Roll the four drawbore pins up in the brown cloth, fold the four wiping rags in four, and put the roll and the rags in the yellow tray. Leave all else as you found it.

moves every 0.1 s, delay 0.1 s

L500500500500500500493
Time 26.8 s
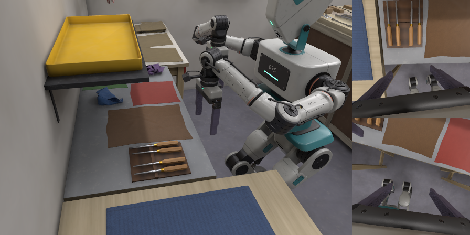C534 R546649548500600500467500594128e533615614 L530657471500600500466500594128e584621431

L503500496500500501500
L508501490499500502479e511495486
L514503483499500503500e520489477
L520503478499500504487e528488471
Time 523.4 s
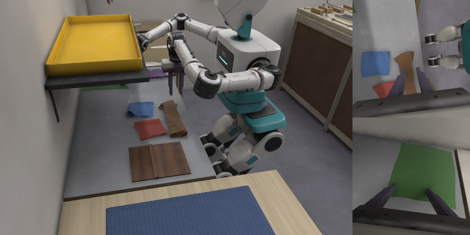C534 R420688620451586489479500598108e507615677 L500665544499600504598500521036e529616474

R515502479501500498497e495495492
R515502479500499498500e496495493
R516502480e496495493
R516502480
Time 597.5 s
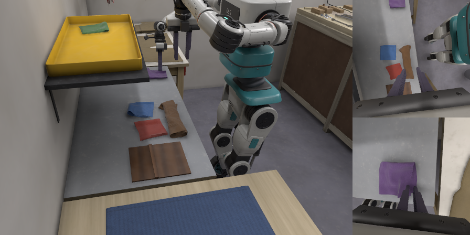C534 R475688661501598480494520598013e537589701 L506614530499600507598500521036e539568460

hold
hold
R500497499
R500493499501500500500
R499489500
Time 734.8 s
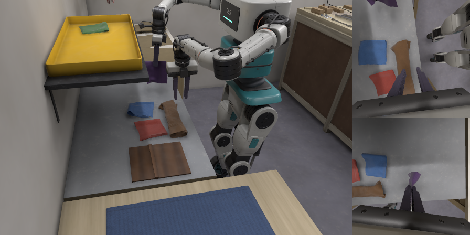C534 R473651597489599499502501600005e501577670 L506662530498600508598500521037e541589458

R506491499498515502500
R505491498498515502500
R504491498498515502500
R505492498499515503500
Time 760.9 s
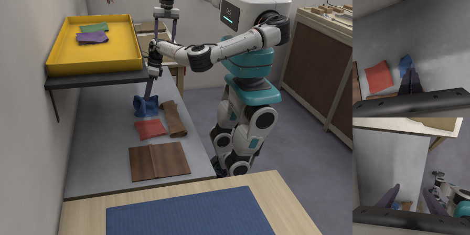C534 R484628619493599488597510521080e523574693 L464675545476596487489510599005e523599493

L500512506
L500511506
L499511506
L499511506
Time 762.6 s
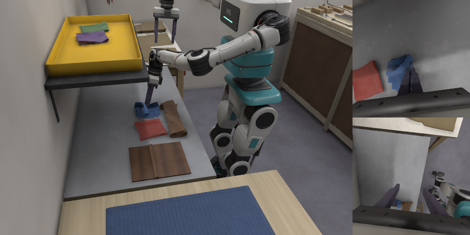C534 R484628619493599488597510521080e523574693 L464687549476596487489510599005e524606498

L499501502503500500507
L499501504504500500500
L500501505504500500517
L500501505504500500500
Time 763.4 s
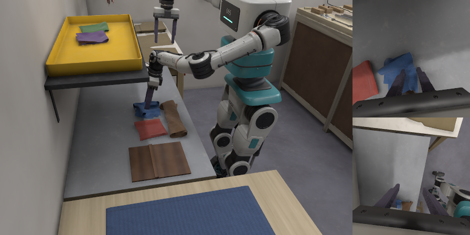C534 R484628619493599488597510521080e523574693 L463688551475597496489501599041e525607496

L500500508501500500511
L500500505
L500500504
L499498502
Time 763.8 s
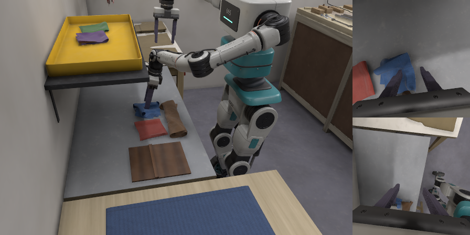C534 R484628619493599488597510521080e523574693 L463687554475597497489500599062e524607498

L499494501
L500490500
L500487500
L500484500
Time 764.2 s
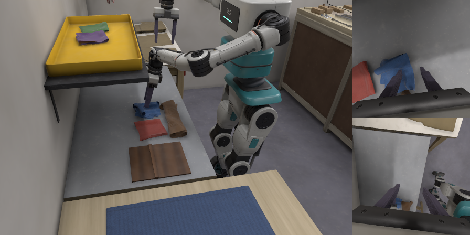C534 R484628619493599488597510521080e523574693 L463685555475597497489500599062e524606498

L500483500
L500489499
hold
hold
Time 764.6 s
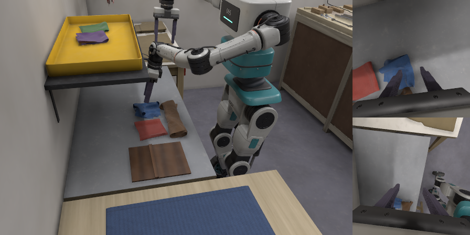C534 R484628619493599488597510521080e523574693 L463679555475597497489500599062e523603497

hold
L500501501499500500495
L499502500499499500486
L499503500498498500500
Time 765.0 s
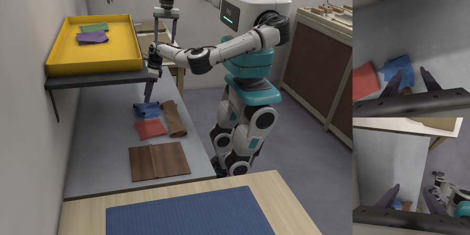C534 R484628619493599488597510521080e523574693 L463679555475597496489501599062e523603497

L499504500497497499478
L499505500497497499500
L500506500497497500496
L500507500498497500500
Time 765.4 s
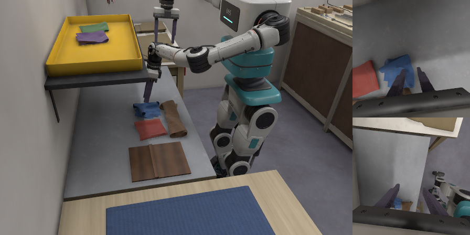C534 R484628619493599488597510521080e523574693 L462681555477597492484505599036e523603501

L500507499498498500500
L500508499
L500509500
L500509500
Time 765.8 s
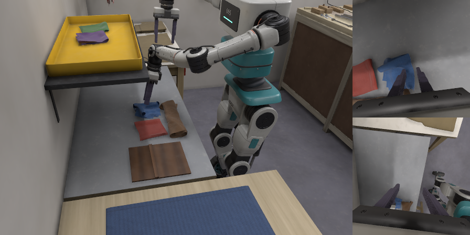C534 R484628619493599488597510521080e523574693 L462684555477597489482507598036e523605503

L500509500
L500508500
L500506500
hold
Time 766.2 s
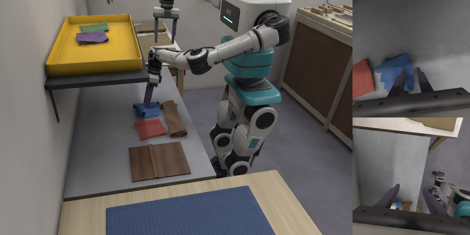C534 R484628619493599488597510521080e523574693 L462688555477597489482507598036e523607504

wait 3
L500501499500500500494
L500501498499500500489
L500501497
L500501496499500499484
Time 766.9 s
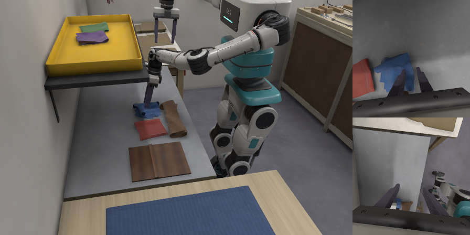C534 R484628619493599488597510521080e523574693 L463688554477597488482508598036e523607505

L501501496499500499500
L501501497499500500490
L501501497499500500490
L500502496499500500497
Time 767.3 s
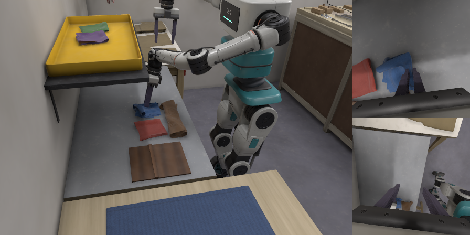C534 R484628619493599488597510521080e523574693 L463688553477597487482509598013e523607504

L500502496
L501502496500500500497
L501502497
L501502497
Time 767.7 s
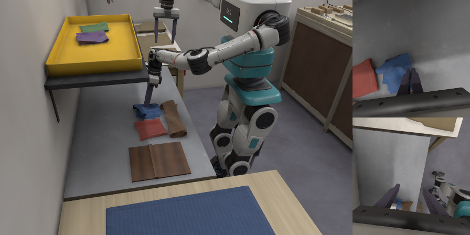C534 R484628619493599488597510521080e523574693 L463688552477596486482510598007e523607503

Le499497499
L501502498
hold
L500502499
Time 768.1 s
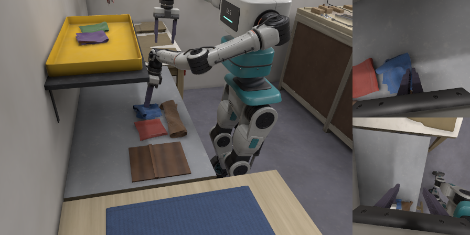C534 R484628619493599488597510521080e523574693 L463688551477596486482510598006e523606503

hold
hold
L500500499
L500498499501500500500
L500495498502500500490
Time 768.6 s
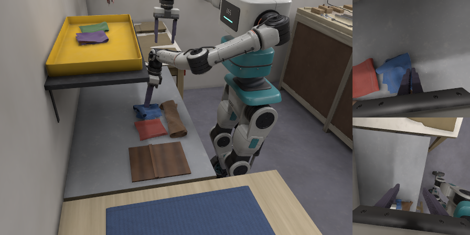C534 R484628619493599488597510521080e523574693 L463688551477596486482510598005e523606502

L500493497502500500500
L501493496502500500500
L501493495
L501493494
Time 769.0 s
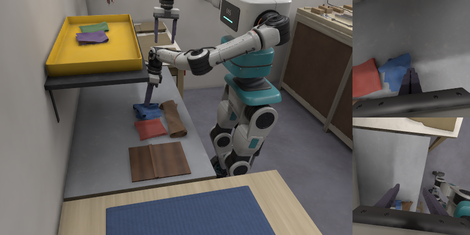C534 R484628619493599488597510521080e523574693 L463685550477597489482507598003e523605499

L501493494
L501495494
L501497496
L501498498
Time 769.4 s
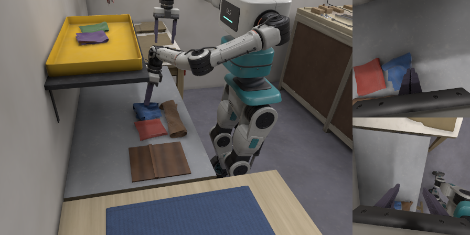C534 R484628619493599488597510521080e523574693 L464683547477597489482507598003e524604495

hold
hold
hold
L500500497500500500510
L501500494499500500520
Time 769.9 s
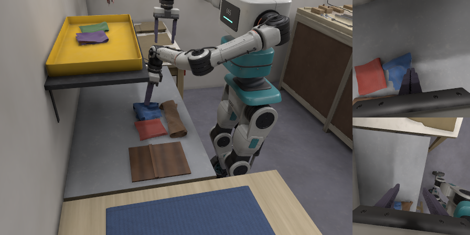C534 R484628619493599488597510521080e523574693 L464682546477597489482507598003e524603495

L501500493
L501500495499500500530
L501500497499500500500
L501500498499500500504
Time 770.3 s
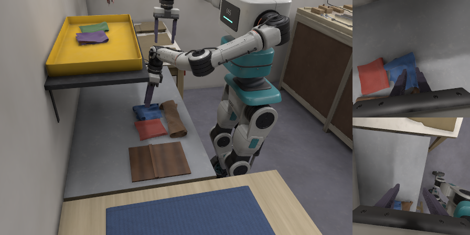C534 R484628619493599488597510521080e523574693 L464682544477597488482508598033e524603493

L500502499499500500500
L500504500499500500500
L500506502499500499500
L500507502
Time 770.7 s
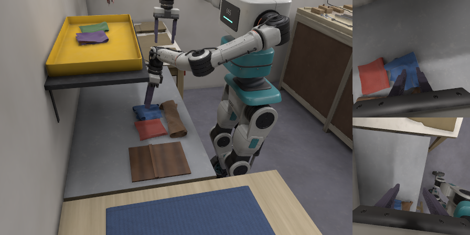C534 R484628619493599488597510521080e523574693 L465683544477596486482510598034e524604493

L500508501499500500500
L500508500499500501503
L500507500500500500500
L500507500
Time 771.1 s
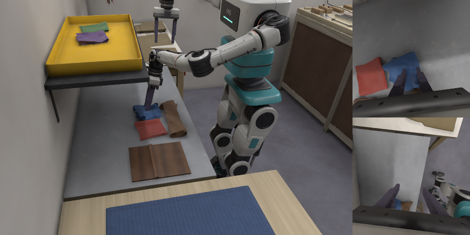C534 R484628619493599488597510521080e523574693 L465686544477596485482511598034e524605495

L499505500
hold
hold
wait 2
R498506496498500500500 L501501500
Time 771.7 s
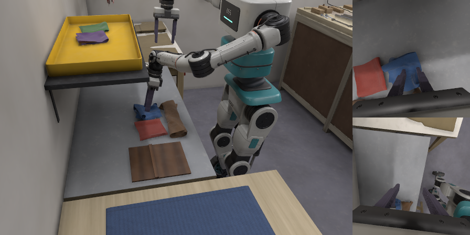C534 R484628619493599488597510521080e523574693 L464687544478596486482510598037e524606496

R495513491496500499497 L500499500
R493519486494499498500 L500497500
R491523482492499497500e496504497 L500495500
R490524481491500497500 L500494500
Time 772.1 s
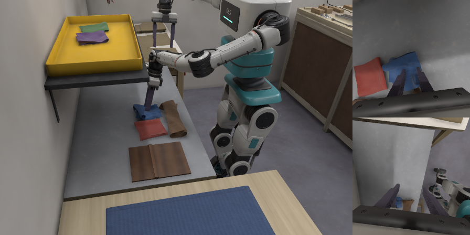C534 R482635615495598481597509521077e522576693 L464687544478596486482510598037e524606496

R490523481491500498500 L500494501
R490524482492499498500 L500495500
R489524482492499498500 L499495500
R489523481491499497500 L499495500
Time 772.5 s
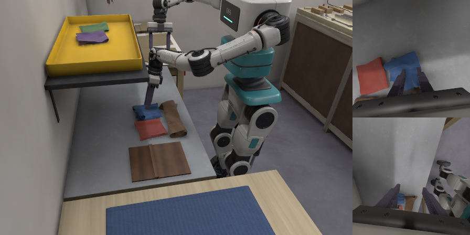C534 R478644608499596471597507521077e519579691 L465684544478596486482510598037e524604495

R489523481490500497497 L500495501
R488522481489500498500 L500495502
R487522481489500498500 L500495502
R487521481489500497500 L499495503
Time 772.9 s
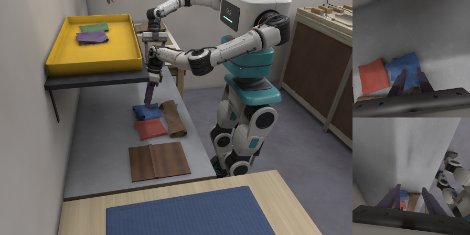C534 R473654599504590457598506521074e515584687 L464682545478596486482510598037e524604495

R486521481489500497500 L499496504
R486521481489499497500 L499496505
R487521481489499497500 L499497505
R488520480489500497497 L499498504e498496503
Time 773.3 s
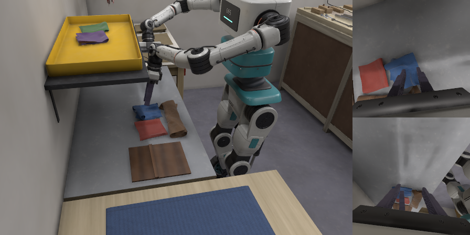C534 R467665589510580441598504522074e511592682 L464680547478596486482510598037e523603496

R490520479489500497500 L499499503e499496501
R491521479490500497500 L499499504501500501500
R492521478490500497496 L499500505502500501500
R493520477490501497500 L499501504502500500500
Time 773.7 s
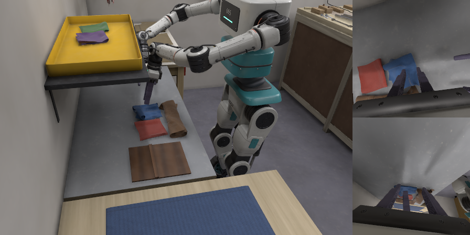C534 R462674580515569429598502522074e508602674 L463680548477596487482509598037e523602497

R495519478491501497500 L499501504502500500500
R496515483493500497500 L500500504
R497510488495500498500 L500500503
R499505493
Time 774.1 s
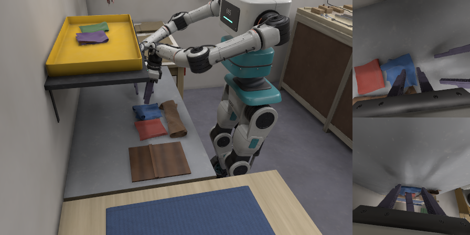C534 R460681572518559421598499522070e506612664 L463680550477597489482507598037e523602498

R500502498
hold
hold
hold
hold
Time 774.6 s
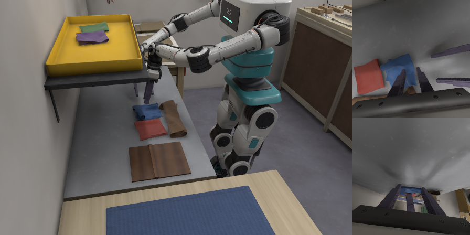C534 R460682571518558420598500521070e506613662 L463680550477597489482507598037e523602498

R500501499499500500500 L500503500500499500500
R500501497498500500500 L500505500
R501503495496500499500 L500508501500498500500
R501504495496500499500 L500509501
R501504495496500499500 L500510501500498500500
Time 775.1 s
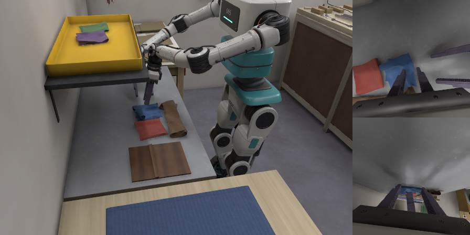C534 R460683569518555419598500522070e506615661 L463682550477597488480507598037e523603499

R501503494496500499500 L500510500
R502503494496500499500 L500510500
R501503495497500499500 L500509500
R500503496498500500500 L500507500
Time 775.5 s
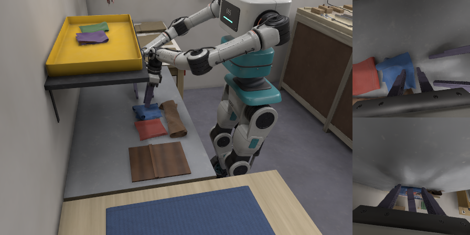C534 R461684567519550415598499522070e507618658 L463686550477597488479507597037e523606500

R501502497498500500500 L500505500
hold
hold
hold
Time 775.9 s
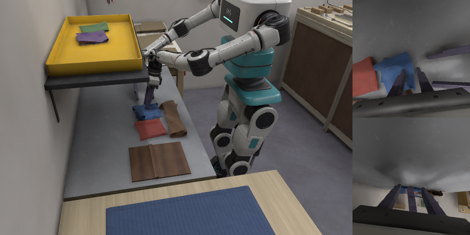C534 R461685566519547414598500522070e507620656 L463688550477597488479507597037e524607501

L500501499500500500494
L501501498499500500488
L501501497
L501501496499500499483
L501501496
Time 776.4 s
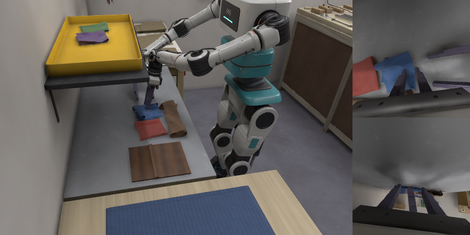C534 R461685566519547414598500522070e507620656 L463688549477596487479509597022e524607501

L501501497499500500490
L501501496499500500490
L501502496499500500497
L501502497
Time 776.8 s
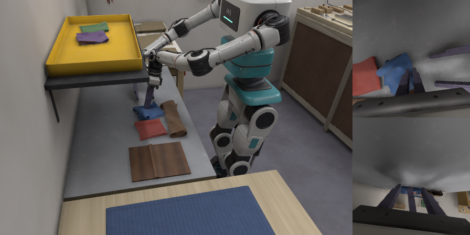C534 R461685566519547414598500522070e507620656 L464688549478596486479510597012e524606500

L501502497499500499496
L501502496
hold
L501504497
